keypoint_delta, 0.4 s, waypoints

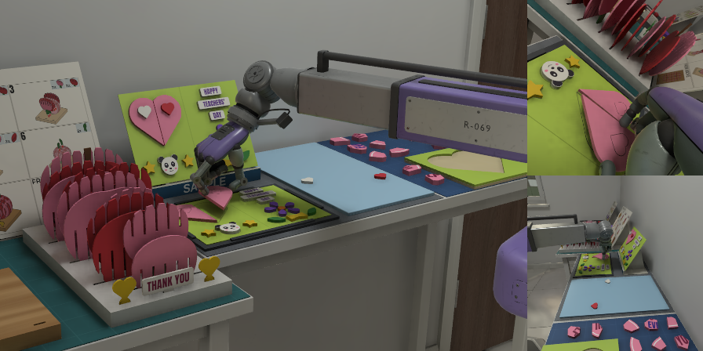R -71 579 1565, 0 100 0, -82 0 -57, 23, tips 16 18 107, 16 79 106, 7 33 70, -8 29 64, -17 31 57. Base. Camera 601, 1 33 95, 100 -2 0

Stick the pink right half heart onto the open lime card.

R492519486487501490510500507t500509498i501490497m500500500r500500499l501500501 B500500500
